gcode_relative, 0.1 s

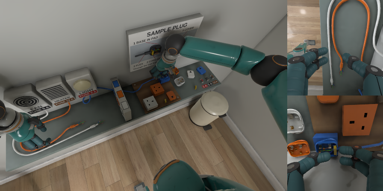R 581 -170 59, 18 -1 -98, -8 100 -2, 15, tips 0 -17 130, 12 15 130, -12 16 130. L 445 376 88, 0 0 -100, 100 5 0, 30, tips 0 24 146, 12 -23 147, -12 -23 147. Base. Camera 212 94 633, 43 -21 -88, -35 -93 5

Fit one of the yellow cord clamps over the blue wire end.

T1 G91 G1 X0.4 Y0.1 Z-2.5 A-0.3 B0.2 C0.2 S15.3
T2 G91 G1 X0.0 Y0.0 Z0.0 A0.0 B0.0 C0.0 S30.3
